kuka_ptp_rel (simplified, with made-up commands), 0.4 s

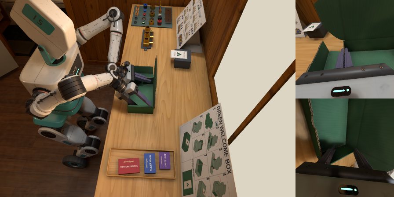R joints 135 7 -130 114 -104 59 22, 525 -62 58, 68 -11 -73, 73 -3 68, 77. L joints 119 22 -131 129 -143 83 130, 534 147 43, 86 15 -48, 18 -98 0, 2. Torso joints 246. Base. Camera 595 -702 1029, -4 58 -81, 99 11 2

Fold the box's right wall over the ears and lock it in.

R: PTP_REL {A1 -0.85, A2 -0.27, A3 -0.43, A4 -0.16, A5 -0.97, A6 -0.17, A7 0.72}
R: GRIP(74.7)
L: PTP_REL {A1 0.00, A2 0.00, A3 0.01, A4 -0.11, A5 0.05, A6 -0.11, A7 -0.09}
L: GRIP(0.4)
